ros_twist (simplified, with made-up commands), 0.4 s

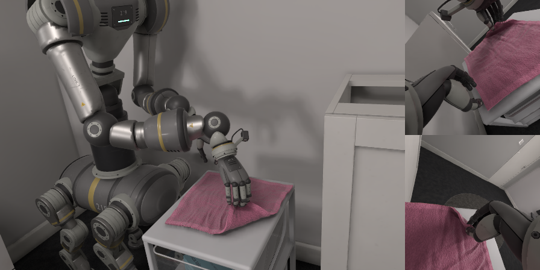R 667 -157 677, 0 0 -100, 79 -61 0, 1, tips 13 34 103, 17 47 104, 3 49 104, -10 44 102, -23 45 92. L 478 7 680, 5 0 -100, -100 -4 -5, 28, tips 12 -19 105, 18 -60 105, 3 -60 105, -10 -60 102, -23 -62 92. Camera 1005 -783 1152, -53 76 -37, 84 53 -12

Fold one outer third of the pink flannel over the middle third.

right_twist: {linear: {x: 0.114, y: -0.087, z: -0.024}, angular: {x: 0.00, y: 0.00, z: 0.00}}
right_gripper: {position: 0.000}
right_thumb: {thumb_x: 0.000, thumb_y: 0.000, thumb_z: 0.000}
right_index: {index_x: 0.000, index_y: 0.000, index_z: 0.000}
right_middle: {middle_x: 0.000, middle_y: 0.000, middle_z: 0.000}
right_ring: {ring_x: 0.000, ring_y: 0.000, ring_z: 0.000}
right_little: {little_x: 0.000, little_y: 0.000, little_z: 0.000}
left_twist: {linear: {x: 0.000, y: 0.000, z: 0.000}, angular: {x: 0.00, y: 0.00, z: 0.00}}
left_gripper: {position: 0.028}
left_thumb: {thumb_x: 0.000, thumb_y: 0.000, thumb_z: 0.000}
left_index: {index_x: 0.000, index_y: 0.000, index_z: 0.000}
left_middle: {middle_x: 0.000, middle_y: 0.000, middle_z: 0.000}
left_ring: {ring_x: 0.000, ring_y: 0.000, ring_z: 0.000}
left_little: {little_x: 0.000, little_y: 0.000, little_z: 0.000}
